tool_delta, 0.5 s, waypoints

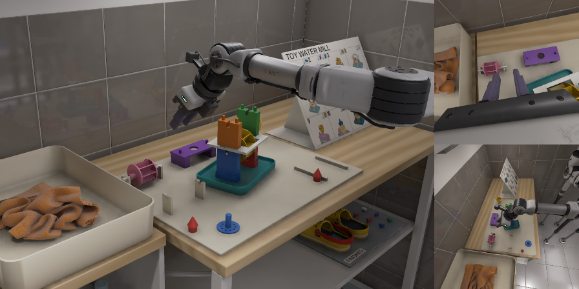R -76 419 1143, -47 78 41, 65 0 76, 28. Base. Camera 590, 1 38 92, 100 -2 0

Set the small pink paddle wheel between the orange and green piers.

R484431576496505505500 B500500500
